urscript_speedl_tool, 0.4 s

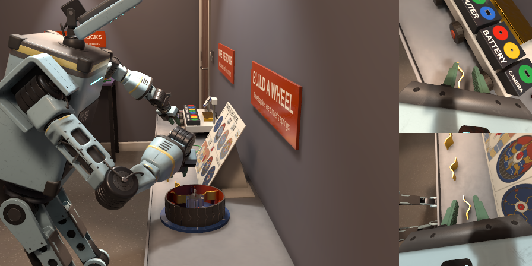R -79 559 1481, -10 79 61, 99 1 15, 35. L -129 563 2257, 38 75 55, 84 -2 -55, 33. Camera 630, 0 27 96, 100 0 0

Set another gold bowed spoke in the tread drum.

speedl(in_tool([-0.016, 0.001, 0.021, 0.02, -0.02, -0.03]), a=5) # right
rq_move(186) # right
speedl(in_tool([0.000, 0.000, 0.000, 0.00, 0.00, 0.00]), a=5) # left
rq_move(178) # left
